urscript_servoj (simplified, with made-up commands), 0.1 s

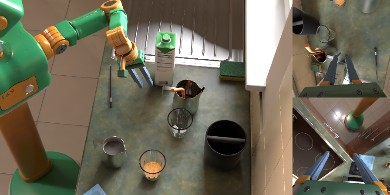R joints 151 44 -130 81 -52 104 -154, 347 -251 257, 0 0 -100, 0 100 0, 80. L joints -8 86 37 127 -98 108 -12, 313 359 156, 30 23 -93, -61 -70 -37, 24. Torso joints 824. Camera 1040 -220 1472, -43 35 -83, 63 78 0
right: servoj([2.6354, 0.7674, -2.2755, 1.4101, -0.9069, 1.8207, -2.6822])
right: rq_move(0)
left: servoj([-0.1414, 1.5067, 0.6382, 2.2082, -1.7069, 1.8810, -0.2109])
left: rq_move(179)
set_torso([0.824])

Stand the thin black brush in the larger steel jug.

left: servoj([-0.1971, 1.6145, 0.5601, 2.2435, -1.5798, 1.8569, -0.0765])
